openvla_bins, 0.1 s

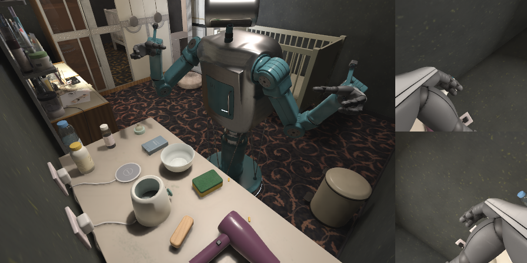R -179 -308 758, 57 38 -73, -81 40 -43, 91, tips 15 -6 124, 21 99 126, 4 100 125. L 374 -97 562, -97 2 -24, -21 -58 79, 91, tips 15 6 124, 21 -99 126, 4 -100 125. Camera 1417, -3 -79 -61

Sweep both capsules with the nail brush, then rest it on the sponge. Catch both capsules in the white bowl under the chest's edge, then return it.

132 136 126 132 120 134 187 128 132 128 128 124 128 128 124 128 121 133 128 120 136 127 187 128 124 128 128 132 128 128 132 128
